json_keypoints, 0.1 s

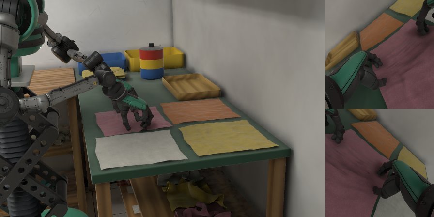R 409 -202 15, 0 9 -100, 98 19 1, 40, tips 15 20 124, 23 74 125, 6 75 124, -10 40 64, -21 39 58. L 396 -7 14, 1 -10 -100, -100 4 -1, 40, tips 16 -20 124, 23 -75 125, 6 -75 124, -10 -40 64, -21 -39 58. Base. Camera 228 -1599 533, 19 93 -31, 98 -21 -4
{"right": {"points": [409.7, -213.5, 134.0, 379.9, -208.0, 14.1, 438.3, -196.4, 14.9], "thumb": [15.1, 20.0, 123.7], "index": [23.1, 73.8, 124.9], "middle": [6.3, 75.2, 124.3], "ring": [-10.3, 40.1, 64.4], "little": [-21.2, 39.0, 57.8]}, "left": {"points": [395.4, 4.0, 133.9, 366.4, -6.1, 14.1, 426.0, -8.8, 14.8], "thumb": [15.5, -20.3, 123.6], "index": [23.3, -75.0, 124.9], "middle": [6.3, -74.9, 124.4], "ring": [-9.9, -40.2, 64.2], "little": [-21.5, -39.0, 58.0]}, "base": [0.0, 0.0, 0.000]}

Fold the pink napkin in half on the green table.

{"right": {"points": [411.2, -214.0, 129.4, 393.6, -206.0, 9.8, 426.7, -199.5, 10.1], "thumb": [17.1, 40.0, 119.7], "index": [23.1, 64.8, 123.9], "middle": [6.3, 65.2, 122.3], "ring": [-10.3, 40.1, 61.4], "little": [-20.5, 40.0, 55.9]}, "left": {"points": [396.8, 4.5, 130.4, 379.3, -6.0, 10.9, 414.5, -7.6, 11.1], "thumb": [16.5, -39.3, 119.6], "index": [22.3, -66.0, 123.9], "middle": [6.3, -64.9, 122.4], "ring": [-9.9, -40.2, 61.2], "little": [-20.5, -40.0, 55.0]}, "base": [0.1, 0.0, 0.000]}
